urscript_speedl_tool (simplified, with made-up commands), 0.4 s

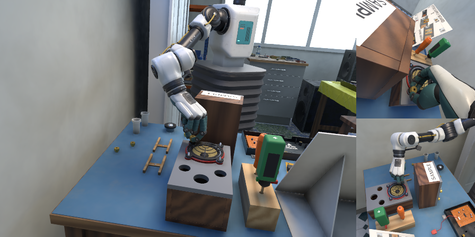R 63 318 673, -1 100 1, 83 1 -56, 8, tips 15 37 123, 24 62 125, 6 60 124, -9 40 63, -21 39 57. Base. Camera 456, 2 36 93, 100 -7 0

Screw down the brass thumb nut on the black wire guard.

speedl(in_tool([0.004, 0.001, -0.002, -0.01, 0.01, 1.57]), a=5)
rq_move(255)
set_thumb([-0.001, 0.007, -0.005])
set_index([0.001, -0.002, -0.001])
set_middle([-0.002, -0.004, -0.001])
set_ring([0.000, 0.000, -0.011])
set_little([-0.001, 0.000, -0.004])
set_base([0.000, 0.000, 0.000])
